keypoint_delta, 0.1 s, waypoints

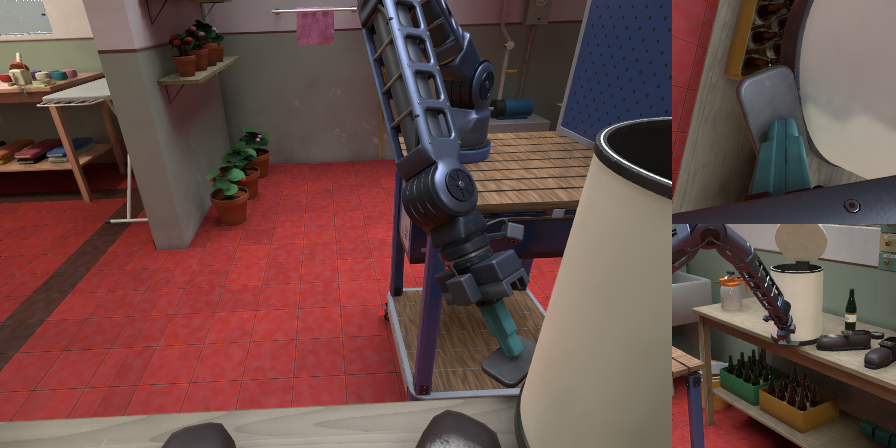R 223 401 380, 39 76 -52, 46 -64 -61, 0. Camera 1245, -1 48 88, 100 3 0

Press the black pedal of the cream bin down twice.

R492457512500501500500501500
